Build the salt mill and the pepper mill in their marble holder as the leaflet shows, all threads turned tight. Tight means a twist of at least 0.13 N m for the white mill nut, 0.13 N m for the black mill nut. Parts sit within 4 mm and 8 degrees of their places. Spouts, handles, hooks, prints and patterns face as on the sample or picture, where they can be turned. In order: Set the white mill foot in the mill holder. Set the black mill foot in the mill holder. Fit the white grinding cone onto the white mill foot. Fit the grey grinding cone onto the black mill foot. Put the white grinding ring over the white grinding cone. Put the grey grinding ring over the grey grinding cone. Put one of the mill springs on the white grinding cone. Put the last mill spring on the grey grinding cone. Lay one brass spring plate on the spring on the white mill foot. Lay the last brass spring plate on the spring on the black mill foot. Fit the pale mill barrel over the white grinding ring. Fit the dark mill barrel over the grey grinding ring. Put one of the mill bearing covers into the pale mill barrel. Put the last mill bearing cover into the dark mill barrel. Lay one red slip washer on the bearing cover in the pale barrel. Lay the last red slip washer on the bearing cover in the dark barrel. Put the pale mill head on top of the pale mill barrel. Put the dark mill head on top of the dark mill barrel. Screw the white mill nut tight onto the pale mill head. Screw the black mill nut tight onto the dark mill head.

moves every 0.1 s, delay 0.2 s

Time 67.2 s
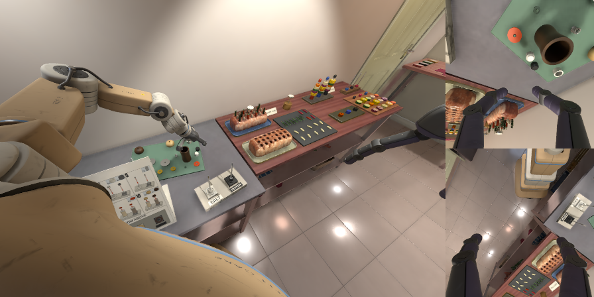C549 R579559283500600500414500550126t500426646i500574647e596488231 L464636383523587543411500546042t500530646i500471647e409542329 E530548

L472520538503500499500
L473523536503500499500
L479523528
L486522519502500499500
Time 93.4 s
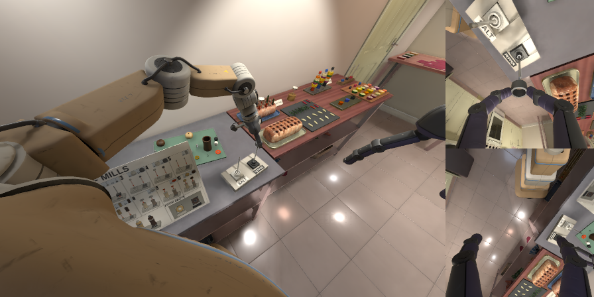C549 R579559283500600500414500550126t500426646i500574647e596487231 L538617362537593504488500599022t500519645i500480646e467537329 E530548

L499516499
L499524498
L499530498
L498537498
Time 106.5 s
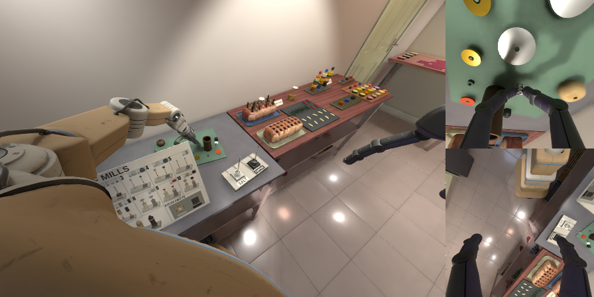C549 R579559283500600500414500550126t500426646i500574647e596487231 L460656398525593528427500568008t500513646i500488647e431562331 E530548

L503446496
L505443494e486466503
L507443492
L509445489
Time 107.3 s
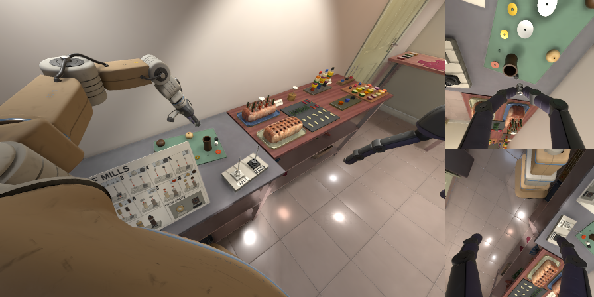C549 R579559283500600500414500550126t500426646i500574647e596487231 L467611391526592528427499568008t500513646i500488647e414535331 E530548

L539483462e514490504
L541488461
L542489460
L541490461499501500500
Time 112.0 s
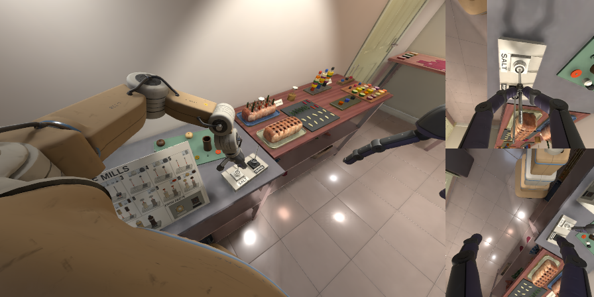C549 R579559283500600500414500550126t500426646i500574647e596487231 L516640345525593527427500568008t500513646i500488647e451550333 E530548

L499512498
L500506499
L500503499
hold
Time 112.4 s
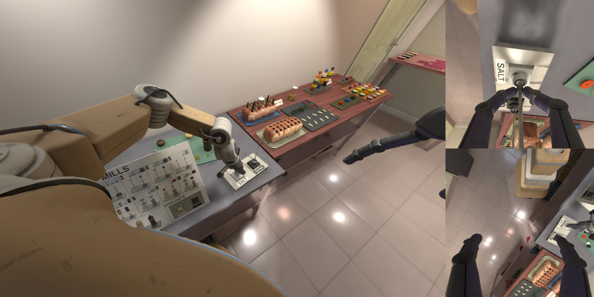C549 R579559283500600500414500550126t500426646i500574647e596487231 L516648345526593527427500569008t500513646i500488647e451555332 E530548

hold
hold
Lt500497499i500504498
Lt500500499i500501500
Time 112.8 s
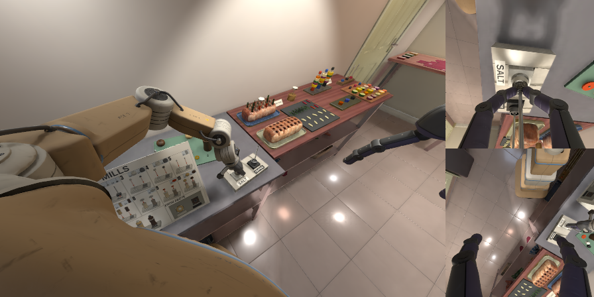C549 R579559283500600500414500550126t500426646i500574647e596488231 L516649345526593527427500569008t500513646i500488647e451555332 E530548

L500497499t500502500i500498500
L499496499t500504500i500496500
L499492498t500505500i500494499
L498486498501499501500
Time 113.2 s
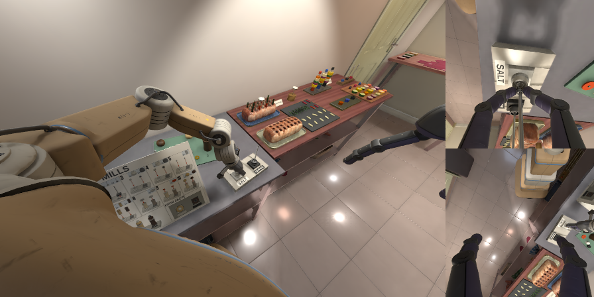C549 R579559283500600500414500550126t500426646i500574647e596488231 L516649345526593527427501569012t500515646i500486647e451555332 E530548

L494476495500497501500t500501500i500497500
L489468492500495500500t500501500
L481460495500492500500
L474457500500490500500e484473505
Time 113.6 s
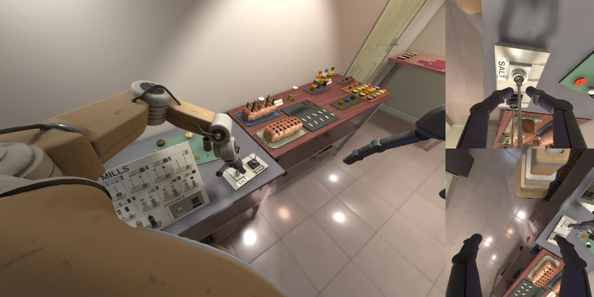C549 R579559283500600500414500550126t500426646i500574647e596488231 L513639343525593528424500566020t500518646i500482647e448550334 E530548

L468458508500488500500e479470504
L464462516500488501500t500501500i500499500
L462467524500487501500e471475500
L461472528499486501500t500501500e471476498
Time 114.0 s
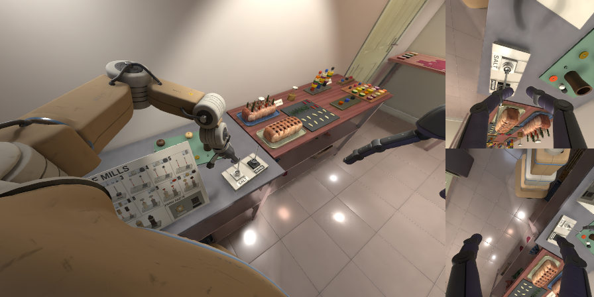C549 R579558283500600500414500550126t500426646i500574647e596487231 L503624346521592532416500554021t500519646i500481647e442541335 E530548

L461476529499486501500e470481496
L461477529500487500500t500501500i500499500e471483494
L459477527501487500500e472480492
L458477523500486501500e474481491
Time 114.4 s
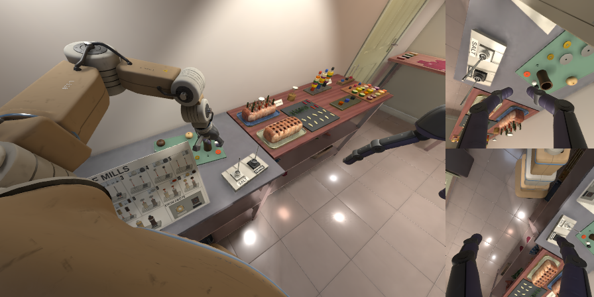C549 R579559283500600500414500550126t500426646i500574647e596488231 L486613358514593535407500537023t500520646i500481647e428531335 E530548

L455476521500485501500e474485490
L455477517500486501500e475487489
L452477513501485501500e473489487
L452479509501485501500e474491486
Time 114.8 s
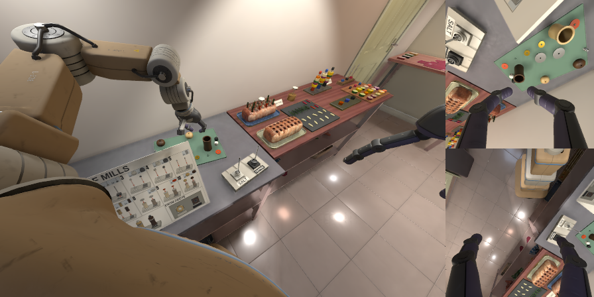C549 R579559283500600500414500550126t500426646i500574647e596488231 L467604369507593537401500516024t500521646i500480647e415524330 E530548

L450488508500485501500e475496486
L450500508500486501500e478504488
L452514509500486501500
L457525509501486501500
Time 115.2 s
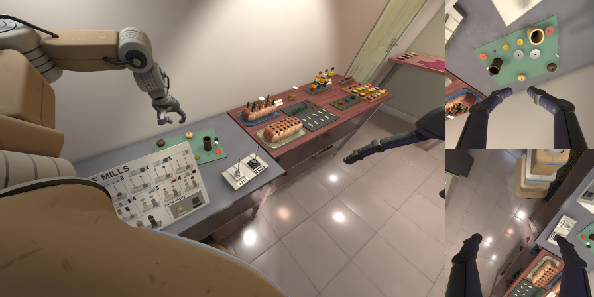C549 R579559283500600500414500550126t500426646i500574647e596488231 L445598374498593537400500495024t500521646i500480647e403520324 E530548

L461534509501486501500
L465538508501486500500
L468539507501487500500
L470541507500487500500e502520504
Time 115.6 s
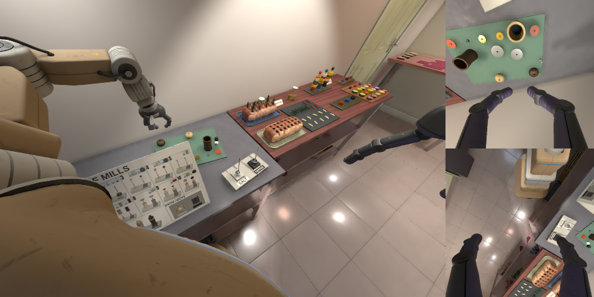C549 R579558283500600500414500550126t500426646i500574647e596487231 L426610379490593536403500474024t500521646i500480647e396527321 E530548

L472544507500487500500e506522507
L474545507501488500500e510522507
L475546507501489500500e513523508
L478544507501490500500
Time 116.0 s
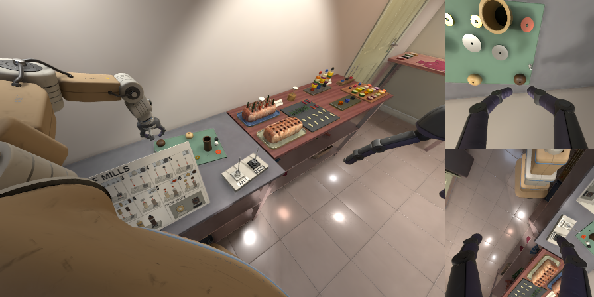C549 R579558283500600500414500550126t500426646i500574647e597488231 L411632383482593532411499453024t500521646i500480647e397538322 E530548

L482539506501491500500
L486532504501493500500
L491521502501496499500
L496511500501498499500
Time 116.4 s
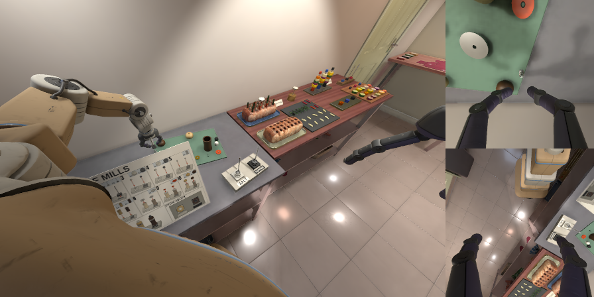C549 R579559283500600500414500550126t500426646i500574647e597488231 L402650386477593530419499442024t500521646i500480647e404548326 E530548

hold
L500499499
L501498499
hold
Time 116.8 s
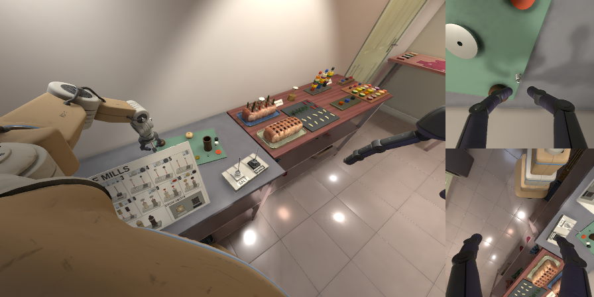C549 R579559283500600500414500550126t500426646i500574647e597488231 L401653387478593530420500440024t500521646i500480647e405550326 E530548

L501498498
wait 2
L501497497
hold
L501498498
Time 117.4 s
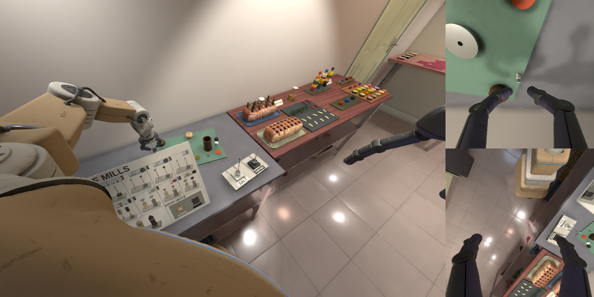C549 R579559283500600500414500550126t500426646i500574647e597488231 L401653387478593530420500440024t500521646i500480647e405550326 E530548

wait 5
L500501499
L500505500
L501510499
L500513499
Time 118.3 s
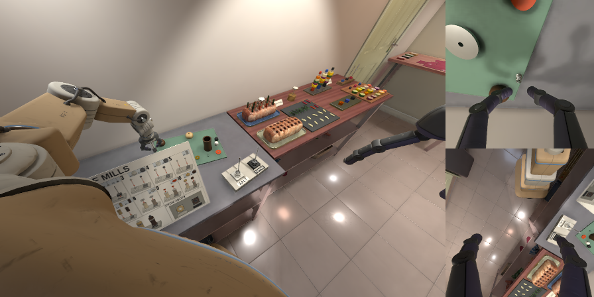C549 R579559283500600500414500550126t500426646i500574647e597488231 L401654386478593530420500440024t500521646i500480647e405550326 E530548

L500511498
L501506498t500495500i500506500
L501502498
L500501498t500495500i500506500
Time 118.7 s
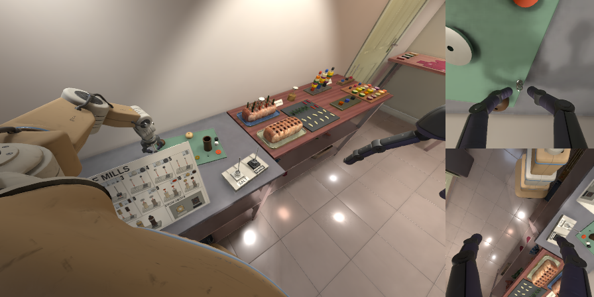C549 R579559283500600500414500550126t500426646i500574647e597488231 L401660387478593530420500440024t500521646i500480647e409555326 E530548

Lt500495500i500506499
L500499499t500495500i500506499
Lt500495500i500506500
L501499498t500498499i500503499
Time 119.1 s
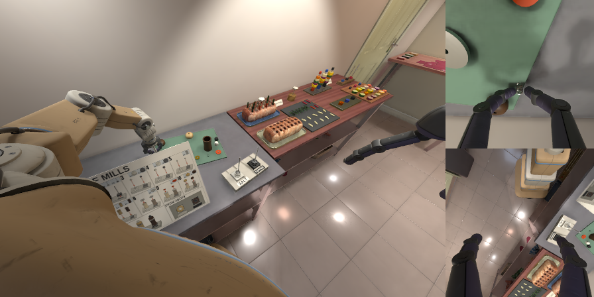C549 R579559283500600500414500550126t500426646i500574647e597488231 L401661387478593530420500440011t500514646i500487647e409556327 E530548

Lt500496498i500507497
Li500508496
Lt500494498i500509497
Li500509497
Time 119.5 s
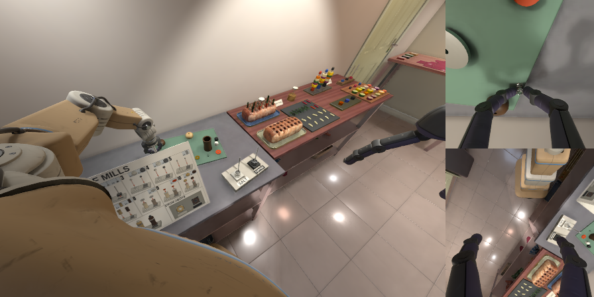C549 R579559283500600500414500550126t500426646i500574647e597488231 L401661387478593530420500440008t500513646i500488647e409556327 E530548

L500497498
L500491498t500494498
L502483498
L506474497500501501500
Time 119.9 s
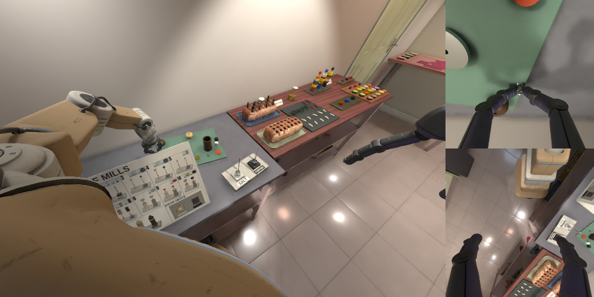C549 R579559283500600500414500550126t500426646i500574647e597488231 L401661387478593530420500440007t500513646i500489647e409556327 E530548

L511467496500503501500
L519459496500505500500e490474499
L525452495500507500500e490472498
L528449494500509500500e491476497
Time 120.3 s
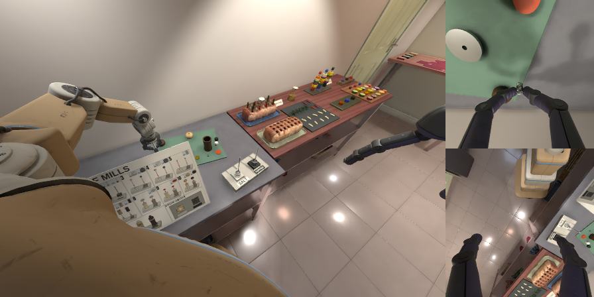C549 R579559283500600500414500550126t500426646i500574647e597488231 L404649386478593531418500443007t500512646i500489647e403546325 E530548

L529450493499509500500e494479498
L529452493499509500500e500480499
L530453493500509500500
L533454493500510500500
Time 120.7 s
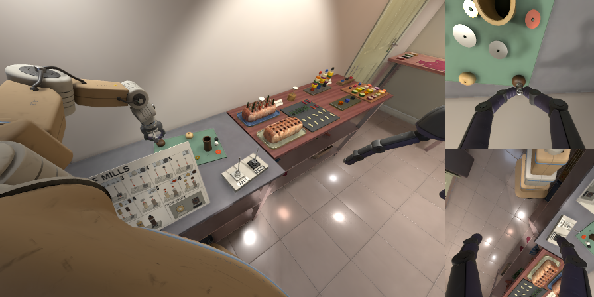C549 R579559283500600500414500550126t500426646i500574647e597488231 L415631384482593533412500453007t500512646i500489647e399538324 E530548

L535456493499510501500
L538459492499510501500
L542462491499510500500e522476509
L546468491499510500500e527471509
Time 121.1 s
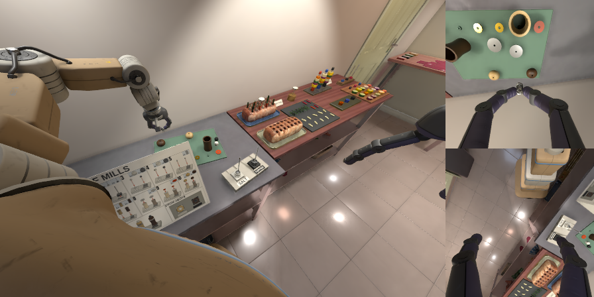C549 R579559283500600500414500550126t500426646i500574647e597488231 L429612382487592536406500466007t500512646i500489647e400531324 E530548

L548473490500510500500e531473509
L550485489500511500500
L553496489499511500500
L553505489499511500500
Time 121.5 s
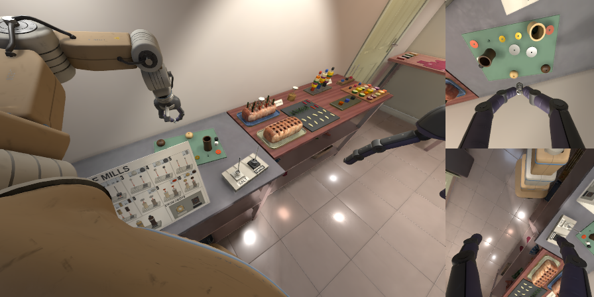C549 R579559283500600500414500550126t500426646i500574647e596488231 L451597378493592538401500483007t500512646i500489647e413518328 E530548

L554509489500511500500
L553511489500510499500e541502508
L554511489500511499500
L552510489500511500500
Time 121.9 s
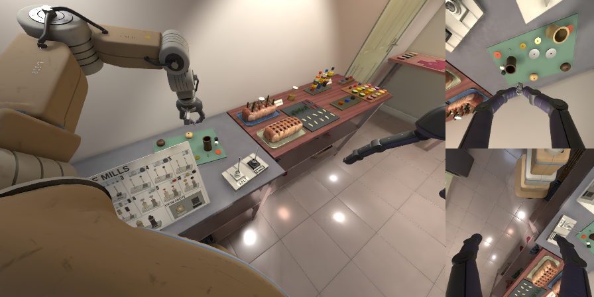C549 R579559283500600500414500550126t500426646i500574647e596488231 L474600374499593537400499499007t500512646i500489647e430518332 E530548

L553510489500511500500
L552511489500510499500
L553511489500510499500
L553511489500510499500
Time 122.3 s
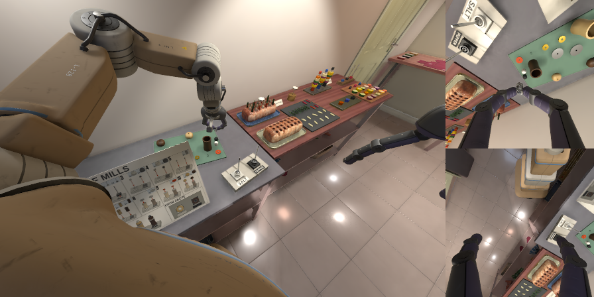C549 R579559283500600500414500550126t500426646i500574647e596487231 L496606370504593537401499515007t500512646i500489647e448521333 E530548

L553511489501509499500
L553511489501509499500
L550511490500508500500
L542511491500507500500
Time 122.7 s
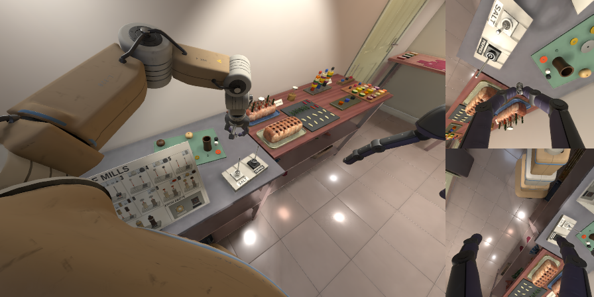C549 R579559283500600500414500550126t500426646i500574647e596487231 L517611366509593536404499527007t500512646i500489647e462525330 E530548

L533509492501506499500
L522506495501504499500
L512504497
L504501498
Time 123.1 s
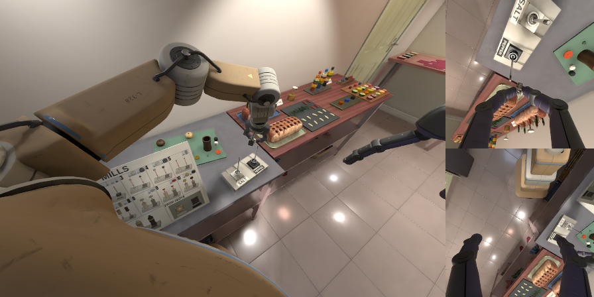C549 R579559283500600500414500550126t500426646i500574647e595487231 L537616363513593534408499538007t500512646i500489647e480532322 E530548

hold
hold
hold
L498499499
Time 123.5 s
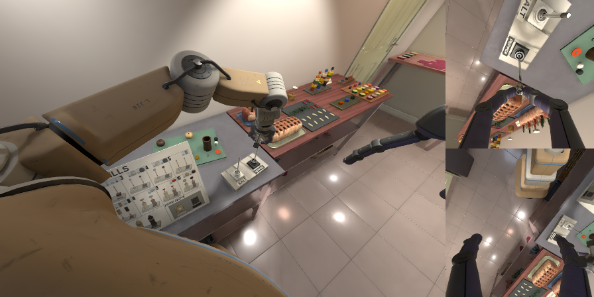C549 R579559283500600500414500550126t500426646i500574647e596487231 L540617362514593534408499539007t500512646i500489647e482533320 E530548

hold
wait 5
L496499499
hold
L497499499
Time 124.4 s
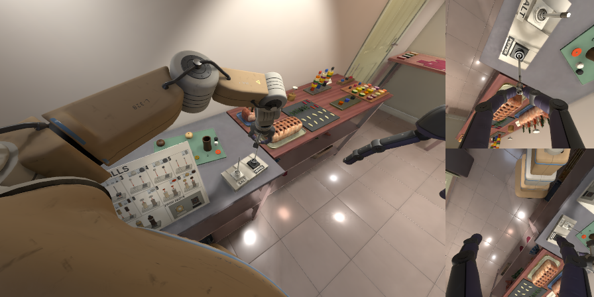C549 R579559283500600500414500550126t500426646i500574647e596487231 L539618363514593534408499539007t500512646i500489647e482533321 E530548

hold
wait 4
L499499498
L500501497500500499500
L500502497
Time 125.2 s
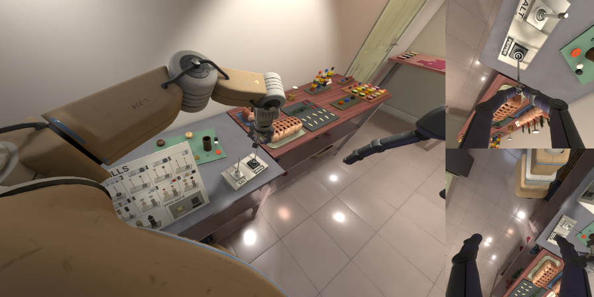C549 R579559283500600500414500550126t500426646i500574647e596487231 L539618363514593534408499539007t500512646i500489647e481533321 E530548

L499503498
L498504499
L498504499
L498502499
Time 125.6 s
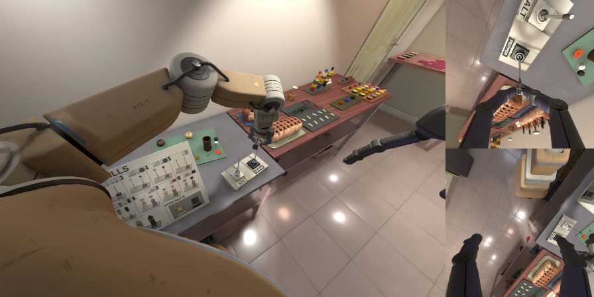C549 R579559283500600500414500550126t500426646i500574647e596487231 L539620362515593534408500539007t500512646i500489647e481535321 E530548

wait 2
L499499498
hold
L498501498
L498505499
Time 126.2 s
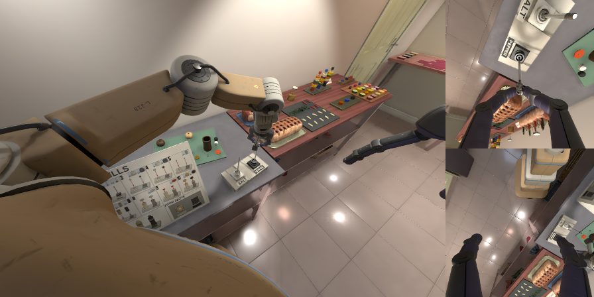C549 R579559283500600500414500550126t500426646i500574647e596487231 L539621362515593534408500539007t500512646i500489647e481535321 E530548

L498513499
L499521498
L499530498
L498539499
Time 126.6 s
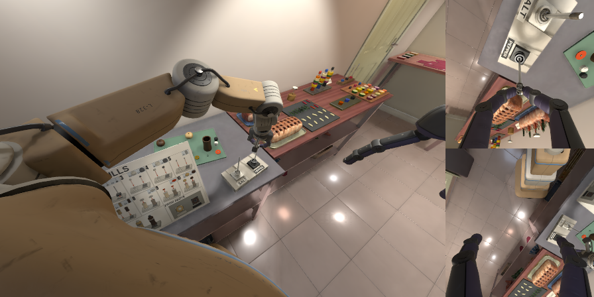C549 R579559283500600500414500550126t500426646i500574647e596487231 L539624362515593534408500539007t500512646i500489647e482538321 E530548

L498541499
L498535499
L499525498
L499514498
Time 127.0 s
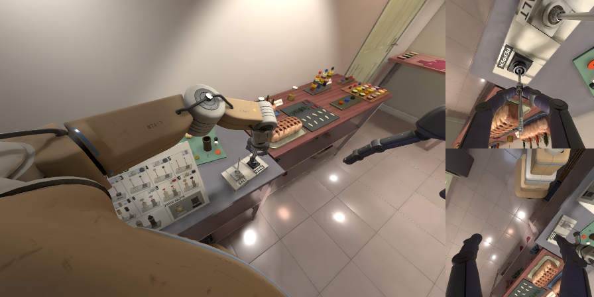C549 R579559283500600500414500550126t500426646i500574647e596487231 L539642362514593534408500539007t500512646i500489647e486553315 E530548

L498509498
L497504498
Lt500496499i500506498
L497499498
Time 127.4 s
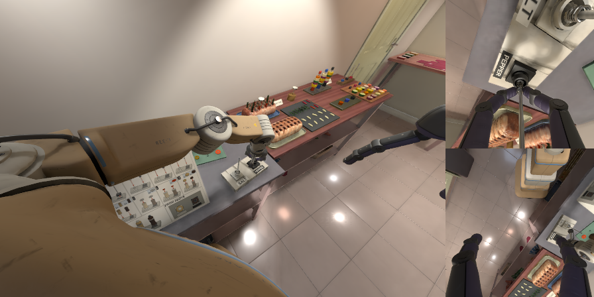C549 R579559283500600500414500550126t500426646i500574647e596487231 L540649363514593534408500539007t500512646i500489647e489558311 E530548

hold
hold
Li500505498
Lt500498499i500503499
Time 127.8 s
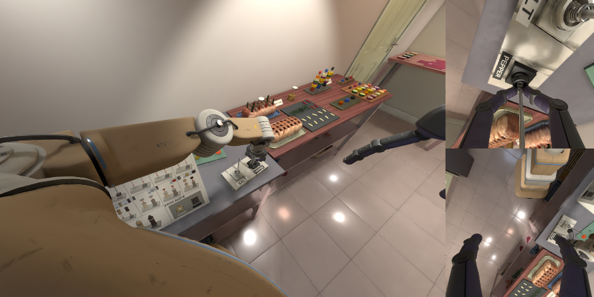C549 R579559283500600500414500550126t500426646i500574647e596488231 L540649363515593534408500539007t500513646i500489647e489559310 E530548

Lt500500499i500501500
L497497498t500502500i500498500
Lt500504500i500496500
L497494498t500505500i500493500
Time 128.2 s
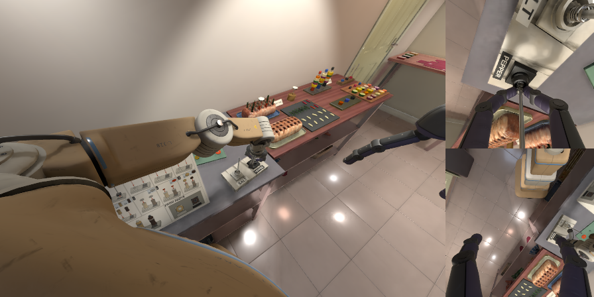C549 R579559283500600500414500550126t500426646i500574647e596488231 L540649363515593534408500539009t500514646i500488647e489559310 E530548

L497489497501501500500i500495500
L493483495500503500500t500501500
L487475493500507500500e476471530
L478473493500512500500t500502500i500498500e466465533
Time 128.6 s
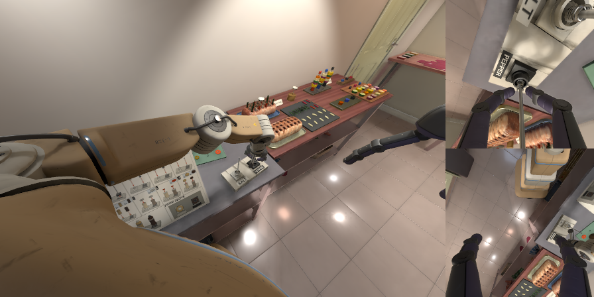C549 R579559283500600500414500550126t500426646i500574647e595487231 L540648363515593535408500539019t500518646i500483647e487556313 E530548

L466477496500515500500
L459482501499517500500t500505500i500495500
L457490505499518500500
L458495508499518501500t500505500i500495500
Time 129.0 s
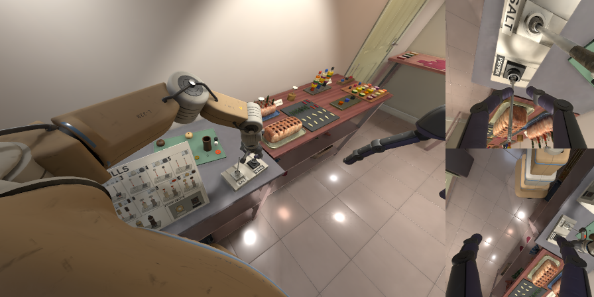C549 R579559283500600500414500550126t500426646i500574647e596488231 L529637361521592532417500556023t500520646i500481647e466540330 E530548

L461497508499518500500e454500511
L461498508500519500500t500503500i500496500e453503508
L462498508500518500500e458503504
L464497508500517500500e463502501
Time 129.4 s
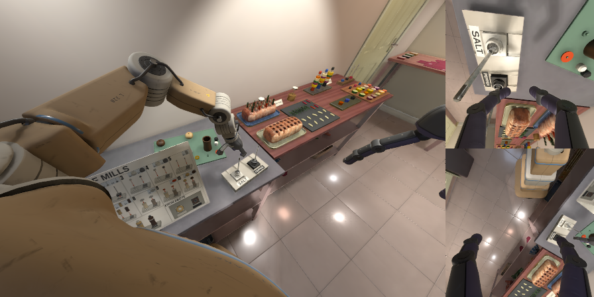C549 R579559283500600500414500550126t500426646i500574647e596487231 L514635363528593526432500574033t500525646i500476647e451538334 E530548

L464498508500518500500e467503500
L463498508500518501500
L464498508500518501500
L464498508500518500500e478502497
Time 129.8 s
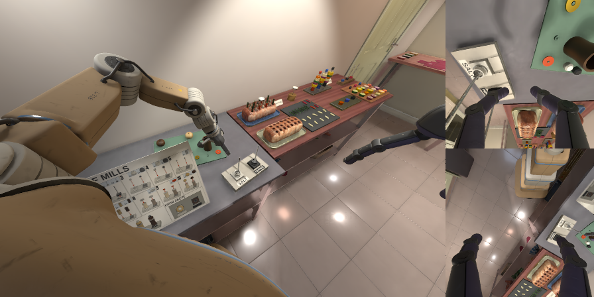C549 R579558283500600500414500550126t500426646i500574647e596487231 L497635368534593516457500590037t500527646i500473647e430538335 E530548

L464501508500518500500e481507496
L464506508500518500500e487511497
L465512507500518500500
L467519506500518501500
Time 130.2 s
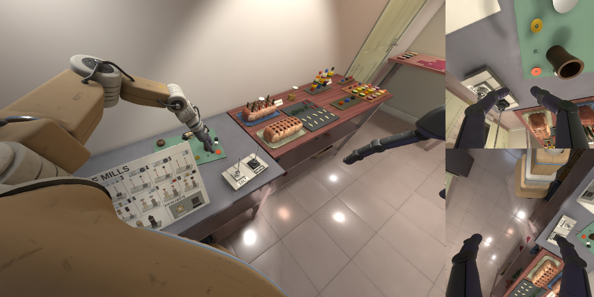C549 R579559283500600500414500550126t500426646i500574647e596488231 L481636372537593507483500599037t500527646i500473647e421540333 E530548

L469525506501518501500
L473527505501516500500
L479526503500513500500
L486521501500510500500
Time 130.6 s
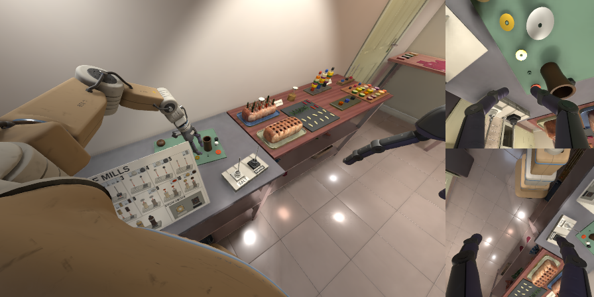C549 R579559283500600500414500550126t500426646i500574647e597488231 L467645375537593497509500600037t500527646i500473647e423547333 E530548

L493513500501506500500
L496506499501503501500
L498501498
hold
